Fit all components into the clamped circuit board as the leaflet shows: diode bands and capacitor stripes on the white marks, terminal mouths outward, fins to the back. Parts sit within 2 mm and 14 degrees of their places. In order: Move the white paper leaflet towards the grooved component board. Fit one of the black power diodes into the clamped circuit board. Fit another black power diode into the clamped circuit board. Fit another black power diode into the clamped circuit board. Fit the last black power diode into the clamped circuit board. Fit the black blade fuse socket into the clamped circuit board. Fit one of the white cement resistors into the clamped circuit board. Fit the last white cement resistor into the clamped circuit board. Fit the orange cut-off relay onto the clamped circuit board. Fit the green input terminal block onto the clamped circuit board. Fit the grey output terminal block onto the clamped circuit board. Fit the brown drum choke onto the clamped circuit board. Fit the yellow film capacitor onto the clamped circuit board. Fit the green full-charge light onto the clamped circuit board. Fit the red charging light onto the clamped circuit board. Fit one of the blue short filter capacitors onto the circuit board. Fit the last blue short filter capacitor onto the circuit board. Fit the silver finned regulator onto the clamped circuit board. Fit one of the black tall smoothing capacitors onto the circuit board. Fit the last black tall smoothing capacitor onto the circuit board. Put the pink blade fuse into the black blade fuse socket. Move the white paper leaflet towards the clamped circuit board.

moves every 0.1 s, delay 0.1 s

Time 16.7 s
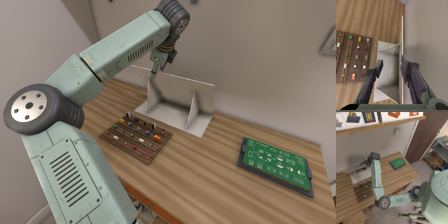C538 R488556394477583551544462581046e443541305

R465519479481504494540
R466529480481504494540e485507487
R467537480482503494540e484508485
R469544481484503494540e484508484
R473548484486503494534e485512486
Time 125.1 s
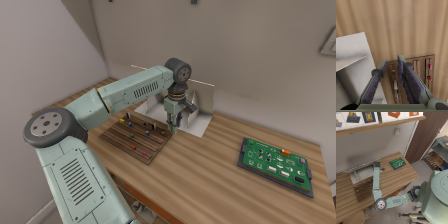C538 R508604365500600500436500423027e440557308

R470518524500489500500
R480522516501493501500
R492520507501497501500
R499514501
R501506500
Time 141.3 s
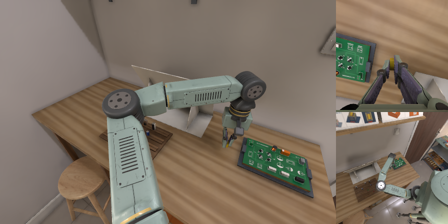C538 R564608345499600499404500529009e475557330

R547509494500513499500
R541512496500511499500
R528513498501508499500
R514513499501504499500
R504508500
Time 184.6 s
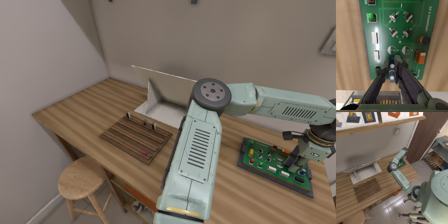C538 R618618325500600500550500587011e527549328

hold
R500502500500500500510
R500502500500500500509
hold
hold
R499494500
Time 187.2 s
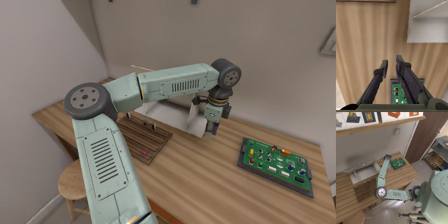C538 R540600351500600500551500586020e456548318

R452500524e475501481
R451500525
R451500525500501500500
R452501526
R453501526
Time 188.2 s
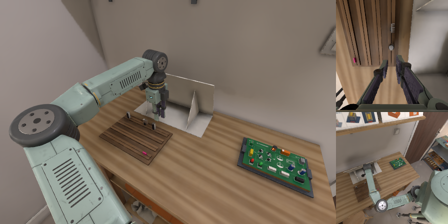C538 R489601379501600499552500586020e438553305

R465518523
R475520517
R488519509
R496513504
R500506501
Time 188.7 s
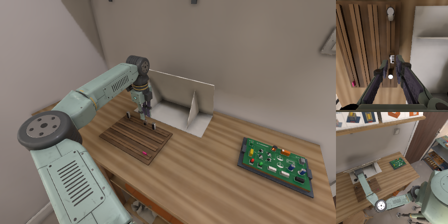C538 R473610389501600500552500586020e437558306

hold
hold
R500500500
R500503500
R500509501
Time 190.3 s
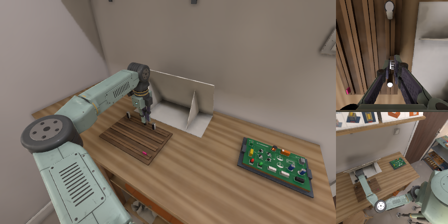C538 R473616389500600500552500586010e437561306

hold
hold
hold
hold
R500490500
R501479499
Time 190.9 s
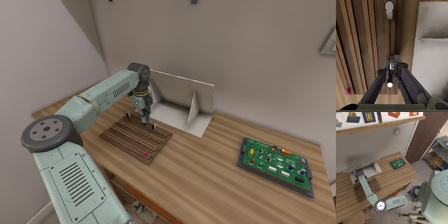C538 R473616389500600500552500586009e437561306

R506466495
R514462490
R526469481e501485496
R538483473e500491497
R543495470e500495498
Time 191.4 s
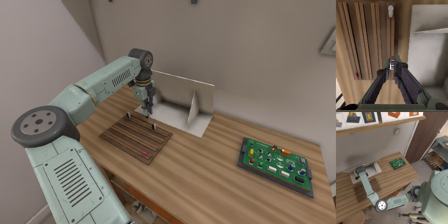C538 R479601385500600501552499586009e438553305

R546499469e502496501
R546500470
R548500471
R548500473
R548500474
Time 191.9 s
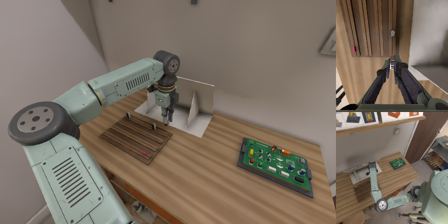C538 R503600369499600501552500586009e439551305

R550500474
R551500475
R550500477499499499500
R549500478e528496519
R551501478e531497520
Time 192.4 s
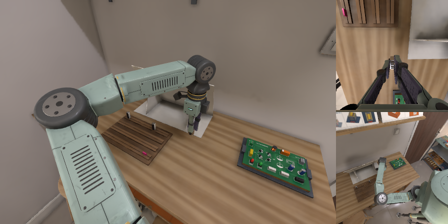C538 R529600356500600500551500586009e449546313

R552500480e535496520
R551500482
R551500483
R553500483
R553500484
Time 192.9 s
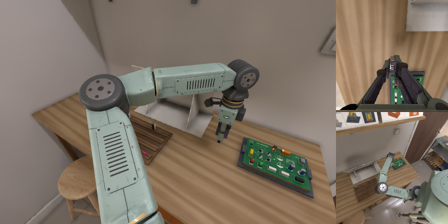C538 R556600346500600500551500586009e468543323

R553500486
R552500487
R554500488e551503509
R554501489500499500500
R554502491
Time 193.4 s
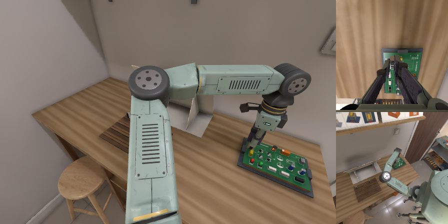C538 R581600339500600500551500586009e494541329

R554504493
R555507493
R553511494
R547515496
R538519498
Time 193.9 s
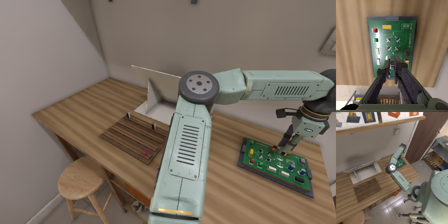C538 R612603334499600499550501587009e522545328

R523520499
R510517501
R502510501
hold
hold
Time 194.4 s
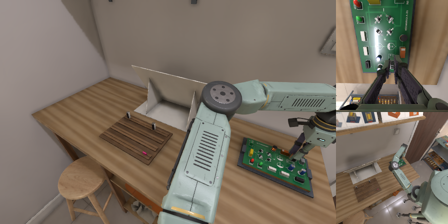C538 R623611333500600500550500586009e533550327

hold
R499502501
R499505501
R500506500
R500505500
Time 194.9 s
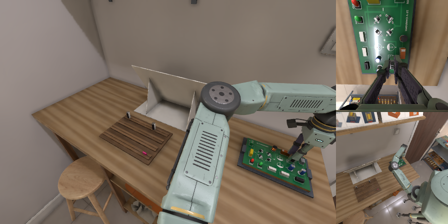C538 R623612334500600500550500587009e533550327

hold
hold
hold
R500502499
R500503499
R500504500
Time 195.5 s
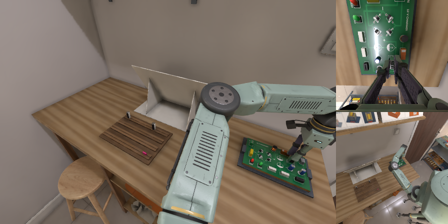C538 R623614333500600500550500586009e533551327

R500503500
hold
hold
R500502500500500500510
R500502500500500500509
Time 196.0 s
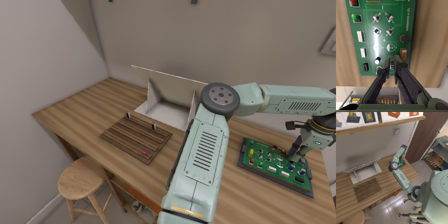C538 R623614333500600500550500587009e533551327

hold
R500502500
hold
hold
R500496500
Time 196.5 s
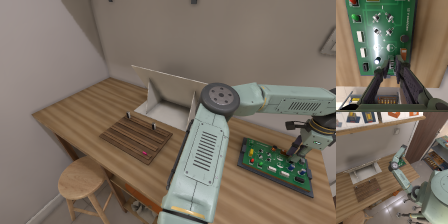C538 R623615334500600500550500587017e533551327

R500486500
R489480501
R469483502
R453490505500500500511
R446495506e445495510
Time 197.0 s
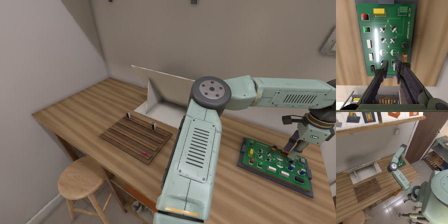C538 R615608334500600500550500587018e527547328

R444497507e444496507
R444499508e444496503
R442499510
R442500511
R443500512
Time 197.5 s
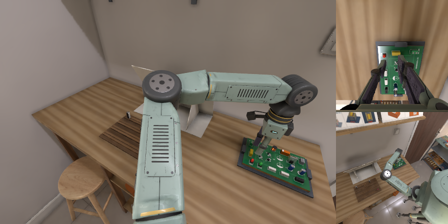C538 R586607338500600500550499586029e498545330

R443500513
R443500514500501500500
R444501515e451506485
R446500515e456507484
R445500517
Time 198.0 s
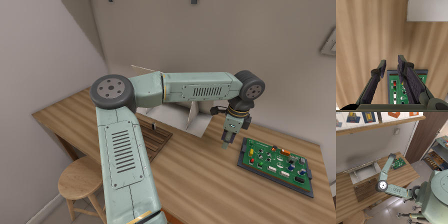C538 R556607345501600501551499586029e470545324

R446500518
R447501519
R447501521
R447500521
R448500522
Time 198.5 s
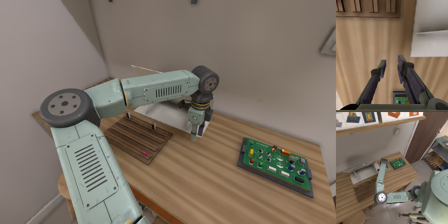C538 R528607355501600500551500586029e449548313

R447500524500500501500e477509482
R448500525
R450500525
R449500526
R450500527
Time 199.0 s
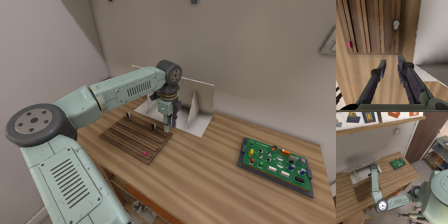C538 R500607368501600499551500586029e438551304

R450500529
R451500530501501501500
R453500530
R453500531
R453500533
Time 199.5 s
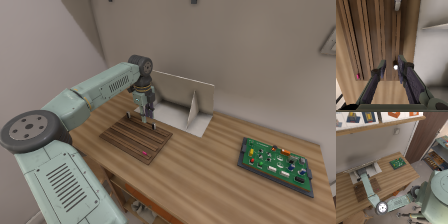C538 R474607383500600500552500585029e435554302

R454501534
R457501533
R460502531
R471505524
R483510516
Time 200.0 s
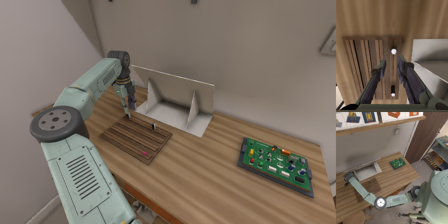C538 R451607399501600499552500586029e441557309

R493509508
R498505503
R500501501
hold
hold
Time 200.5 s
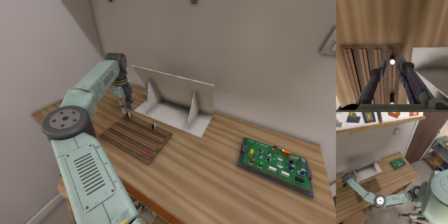C538 R448610402500600500552500585029e444559312

hold
R501507500
R501513500
R500515500
R500511501
R500507500
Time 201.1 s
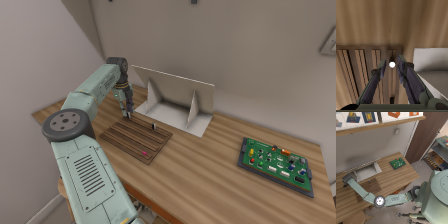C538 R448615402500600500552500585029e443561312

R501504500
R500502500
hold
R500500500500500500471
hold
hold
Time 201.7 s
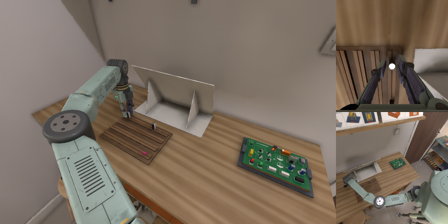C538 R448616403500600500552500585029e443562312

hold
hold
hold
hold
hold
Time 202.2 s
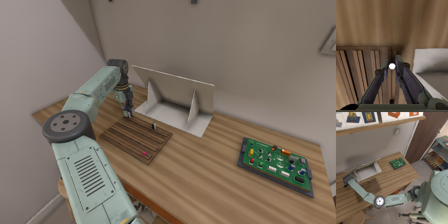C538 R449616402500600500552500585016e443562312

hold
hold
R500490500
R502480498500501500500
R511474488500504500500
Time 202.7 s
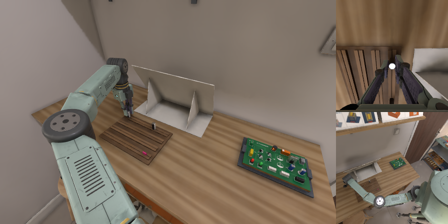C538 R449614402500600500552500585016e443561312

R521475477500507500500
R529482468499510500500
R536489463499512500500e481494477
R540496461499513499500
R542498461499513499500
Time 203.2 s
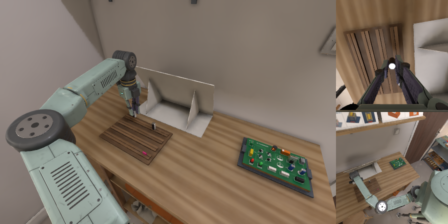C538 R462604388499600501565500576015e436555303

R542498463499513499500
R543499465499514499500
R544500466499514499500
R546500466499514500500
R547500467499514500500
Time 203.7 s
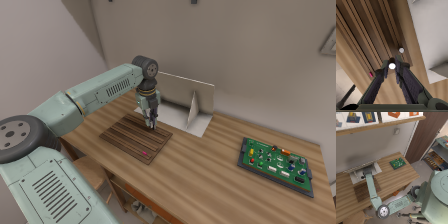C538 R485604369500600501582500558015e431553297

R547500469499514499500
R548500471499514499500
R549500472499514499500e512499515
R550501473499514500500e516501520
R550500475499514500500
